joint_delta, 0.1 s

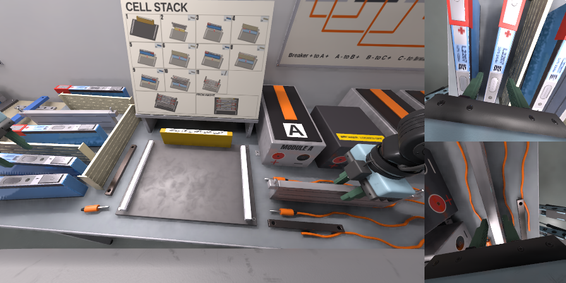R joints 120 81 -97 136 -91 88 -31, 343 -344 77, 1 0 -100, -100 8 -1, 32. L joints -2 107 16 92 105 -78 -88, 436 564 103, -1 0 -100, 100 -7 -1, 52. Torso joints 420. Base. Head 0 50. Camera 184 0 461, 64 0 -77, 0 -100 0

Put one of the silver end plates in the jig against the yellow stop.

R500500500500500500500468
